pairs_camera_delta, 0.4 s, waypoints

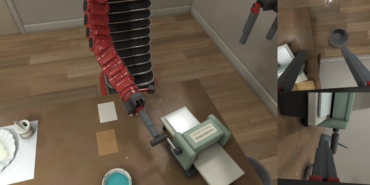R 49 129 665, 48 76 -44, 8 -54 -84, 0. L 356 -166 642, -1 66 75, 97 -18 17, 80. Camera 651, 1 -66 -75

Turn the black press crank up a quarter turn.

R: position x=+11 y=+1 z=-25 rotation rx=-0.2 ry=+0.0 rz=-0.2 grip=+1 | L: position x=+0 y=+0 z=+0 rotation rx=+0.0 ry=+0.0 rz=+0.0
